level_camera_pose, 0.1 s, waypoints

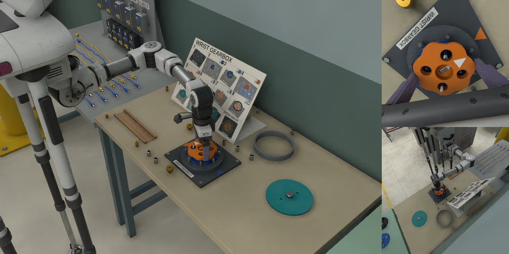R 26 936 1077, 0 100 0, -22 0 98, 108. Base. Camera 998, -1 62 79, 100 2 0
R506734519500600500478500598108 B500500500

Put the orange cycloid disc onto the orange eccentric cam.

R506736519500600500477500597098
